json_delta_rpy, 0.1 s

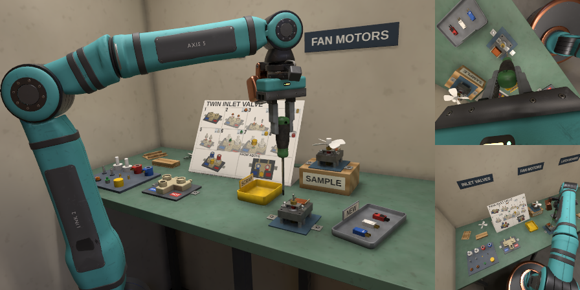R 390 -293 247, 0 0 -100, -90 44 0, 31. Camera -300 -704 411, 72 65 -24, 66 -75 -7

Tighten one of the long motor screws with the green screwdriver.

{"arm": {"position": {"x": -0.1, "y": -0.6, "z": -1.7}, "rotation": {"roll": 0.0, "pitch": -0.1, "yaw": 0.6}, "grip": 0.20}}
